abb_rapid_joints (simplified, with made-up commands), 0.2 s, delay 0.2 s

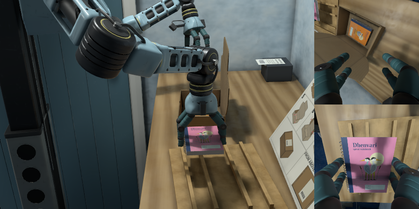R joints 37 61 -66 105 61 -74 51, 402 -286 104, 0 0 -100, 99 -13 0, 96, tips 18 -55 131, 19 57 131, -19 57 132, -19 -56 132. L joints 20 6 2 95 35 -107 -69, 505 172 203, 11 -47 -88, -17 86 -48, 69, tips 19 41 131, 19 -44 132, -19 -43 131, -19 44 132. Torso joints 870. Base. Camera 189 -1175 610, 10 91 -40, 99 -13 -5
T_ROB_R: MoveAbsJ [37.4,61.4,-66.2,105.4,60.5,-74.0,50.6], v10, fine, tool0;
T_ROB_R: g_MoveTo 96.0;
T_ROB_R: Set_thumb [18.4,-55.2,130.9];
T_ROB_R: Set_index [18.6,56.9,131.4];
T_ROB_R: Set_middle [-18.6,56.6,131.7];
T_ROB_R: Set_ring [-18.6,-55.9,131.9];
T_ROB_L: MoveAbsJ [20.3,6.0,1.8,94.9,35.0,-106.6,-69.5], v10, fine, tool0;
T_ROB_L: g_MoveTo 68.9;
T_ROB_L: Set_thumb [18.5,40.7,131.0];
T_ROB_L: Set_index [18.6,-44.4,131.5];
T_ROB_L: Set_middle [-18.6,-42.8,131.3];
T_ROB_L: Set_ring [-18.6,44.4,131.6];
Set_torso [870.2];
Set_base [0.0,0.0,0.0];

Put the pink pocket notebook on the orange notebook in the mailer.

T_ROB_R: MoveAbsJ [43.2,42.6,-70.1,99.3,55.0,-81.7,62.5], v400, fine, tool0;
T_ROB_R: g_MoveTo 81.0;
T_ROB_R: Set_thumb [18.4,-40.8,132.3];
T_ROB_R: Set_index [18.6,33.7,133.2];
T_ROB_R: Set_middle [-18.6,35.5,133.5];
T_ROB_R: Set_ring [-18.6,-35.1,133.9];
T_ROB_L: MoveAbsJ [28.4,7.0,0.1,87.8,38.6,-111.9,-49.6], v200, fine, tool0;
T_ROB_L: g_MoveTo 39.1;
T_ROB_L: Set_thumb [18.5,28.1,131.1];
T_ROB_L: Set_index [18.6,-27.0,131.6];
T_ROB_L: Set_middle [-18.6,-24.5,131.3];
T_ROB_L: Set_ring [-18.6,27.6,131.7];
